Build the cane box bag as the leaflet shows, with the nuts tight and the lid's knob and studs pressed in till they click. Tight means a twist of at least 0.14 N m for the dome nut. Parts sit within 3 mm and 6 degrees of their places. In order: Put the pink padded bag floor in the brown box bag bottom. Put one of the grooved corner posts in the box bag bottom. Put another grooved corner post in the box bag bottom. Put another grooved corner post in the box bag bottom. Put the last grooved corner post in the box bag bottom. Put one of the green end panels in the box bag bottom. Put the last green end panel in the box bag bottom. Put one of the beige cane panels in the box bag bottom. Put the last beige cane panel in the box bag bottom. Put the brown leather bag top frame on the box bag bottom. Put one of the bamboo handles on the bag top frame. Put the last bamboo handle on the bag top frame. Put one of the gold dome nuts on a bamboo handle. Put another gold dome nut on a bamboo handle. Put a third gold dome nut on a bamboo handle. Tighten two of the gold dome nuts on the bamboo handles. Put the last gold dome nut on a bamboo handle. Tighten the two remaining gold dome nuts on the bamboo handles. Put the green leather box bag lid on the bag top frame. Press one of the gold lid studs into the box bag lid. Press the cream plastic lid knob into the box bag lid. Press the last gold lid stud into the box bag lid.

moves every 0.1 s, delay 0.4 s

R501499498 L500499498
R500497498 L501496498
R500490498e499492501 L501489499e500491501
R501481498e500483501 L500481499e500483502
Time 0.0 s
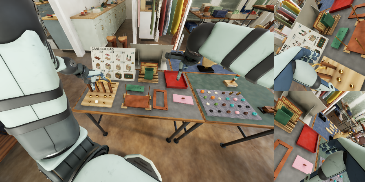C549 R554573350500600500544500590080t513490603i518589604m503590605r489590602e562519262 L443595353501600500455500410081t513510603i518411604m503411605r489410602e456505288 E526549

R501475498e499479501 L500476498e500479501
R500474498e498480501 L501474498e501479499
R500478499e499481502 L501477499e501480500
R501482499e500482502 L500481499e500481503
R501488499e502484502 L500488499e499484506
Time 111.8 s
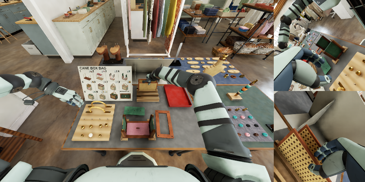C551 R524641394499600504484496599019t513524604i518555605m503556605r490556602e559562311 L418606318517598498403518515030t512482605i520440605m505439606r492466556e391529261 E500550

Rt500503500i500497500m500496500r500496500
Rt500502501i500497501
Rt500504500i500495500m500495500r500496500
Rt500503500i500495500m500495500r500496500
Rt500504500i500494500m500495500r500496500
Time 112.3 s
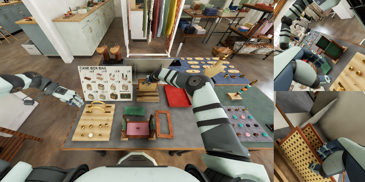C551 R524643394499600504484496599016t513525604i518554605m503555605r490556602e558564312 L418606318517598498403518515030t512482605i520440605m505439606r492466556e391529262 E500550

Rt500504500i500494500m500495500r500496500
Rt500504500i500494500m500495500r500496500
Rt500499500i500498499m500495500r500496500
Rt500504498i499496498m500500499r500494500
Rt500508497i499494497m500500499r500494500
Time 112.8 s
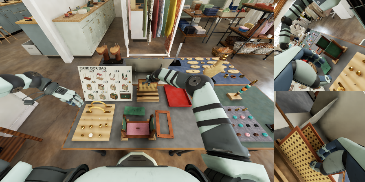C551 R524643394499600504484496599005t513530604i518547606m503548605r490549602e558564312 L418606318517598498403518515030t512482605i520440605m505439606r492466556e391529262 E500550

Rt501514495i499495497m500500498
hold
Rt501515496i500494498m500498500r500497500
Rt501514496
Rt501513496r500498499
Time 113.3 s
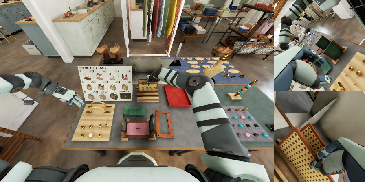C551 R524643394499600504484496599002t513529604i517543606m503544604r490542602e558564312 L418606318517598498403518515030t512482605i520440605m505439606r492466556e391529262 E500550

hold
R501496499
R501481499
R501463499
R501449498
R500441497
R498442490e503469490
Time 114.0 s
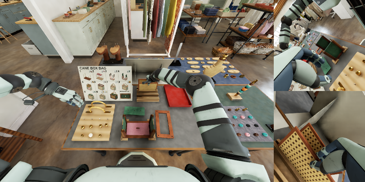C551 R524642394499600504484496599000t513530605i518543606m503543605r489540602e558563312 L418606318517598498403518515030t512482605i520440605m505439606r492466556e391529261 E500550

R495449479e507469487
R491466462500500499500e513469484
R486484447e515473484
R484491440501500499500e513477484
R483492439
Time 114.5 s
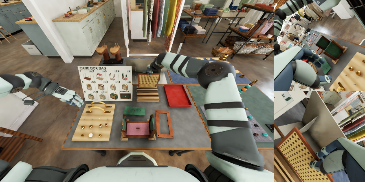C551 R523613392499600505484495599000t513530605i518543606m503543605r489540602e560547308 L418606318517598498403518515030t512482605i520440605m505439606r492466556e391529262 E500550

R483492440
R483492441500501500500
R483494440
R483495440500500499500t500513496i499495498m501498499
R483497439e480482487
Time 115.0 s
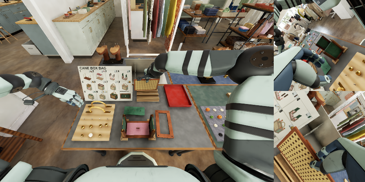C551 R514605363500600506484494599000t513530605i518543606m503543605r489540602e568531298 L418606318517598498403518515030t512482605i520440605m505439606r492466556e391529262 E500550

R483499442500500500500e476485488
R486503451500500500500e474487489
R491505463e476491491
R495503480500500500500e486496496
R500501493e495500499
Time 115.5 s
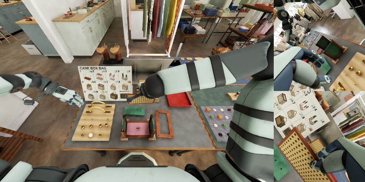C551 R504602330501600507484493599000t513530605i517543606m504543604r489540602e562520289 L418606318517598498403518515030t512482605i520440605m505439606r492466556e391529262 E500550

Re499501501
hold
hold
R500499498
hold
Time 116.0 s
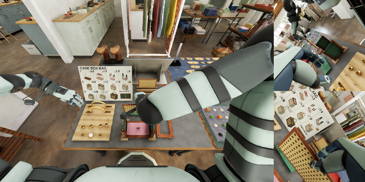C551 R501604317501600508484492598000t513530605i517543606m504543604r489540602e553515285 L418606319517598498403518515030t512482605i520440605m505439606r492466556e392529262 E500550

hold
R500501501496501499500
R499503502492502499500
R500507501493501499500
R501510500
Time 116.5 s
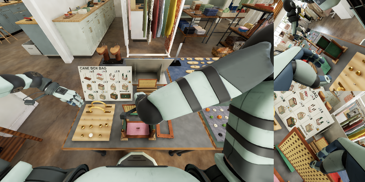C551 R501604317501600508484493598000t513530605i517543606m504543604r489540602e553516285 L418606318517598498403518515030t512482605i520440605m505439606r492466556e392529262 E500550

R501510499499500500500
R501510498
R501507499
R501502499
hold
